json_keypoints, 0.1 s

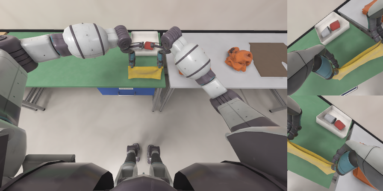R 662 -126 946, -30 1 -95, 95 -3 -30, 0, tips 25 51 152, 32 72 155, 6 69 153. L 664 90 945, -31 1 -95, -95 3 31, 0, tips 23 -51 152, 33 -70 154, 5 -69 154. Base. Head 0 63. Camera 109 0 1515, 46 0 -89, 0 -100 0
{"right": {"points": [697.4, -127.2, 1060.4, 652.1, -125.5, 948.9, 671.1, -126.2, 942.9], "thumb": [24.6, 50.7, 151.7], "index": [31.6, 72.0, 154.9], "middle": [5.7, 68.5, 153.5]}, "left": {"points": [701.5, 89.3, 1059.4, 654.9, 90.4, 948.3, 673.9, 89.8, 942.1], "thumb": [22.5, -50.8, 152.0], "index": [32.6, -70.3, 154.1], "middle": [5.0, -68.8, 153.8]}, "base": [0.0, 0.0, 0.000], "head": [0.001, 1.099]}

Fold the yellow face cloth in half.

{"right": {"points": [690.4, -127.3, 1050.1, 636.4, -125.6, 942.5, 655.0, -126.3, 935.0], "thumb": [25.4, 77.7, 139.1], "index": [29.0, 49.8, 145.6], "middle": [6.2, 60.1, 148.9]}, "left": {"points": [694.3, 89.6, 1049.7, 639.3, 91.8, 942.5, 657.8, 91.2, 934.9], "thumb": [25.8, -79.4, 138.4], "index": [29.5, -49.8, 145.3], "middle": [6.0, -59.1, 149.0]}, "base": [0.1, 0.0, 0.000]}
